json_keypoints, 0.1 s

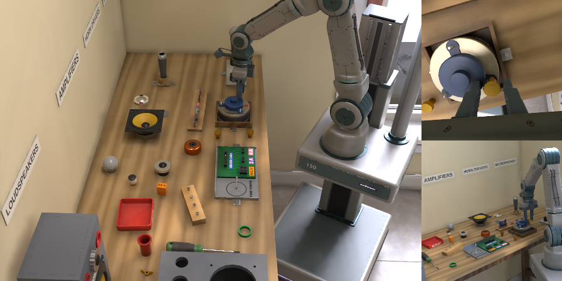R 87 -397 85, 0 0 -100, -96 -29 1, 33. Base. Camera 1470 295 1153, -66 -39 -64, -51 86 0
{"arm": {"points": [87.2, -397.0, 205.2, 112.0, -389.7, 85.0, 61.3, -405.2, 85.3]}, "base": [0.0, 0.0, 0.000]}

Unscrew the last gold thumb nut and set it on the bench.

{"arm": {"points": [87.3, -397.1, 204.7, 112.0, -390.0, 84.5, 61.3, -405.3, 84.8]}, "base": [0.1, 0.0, 0.000]}
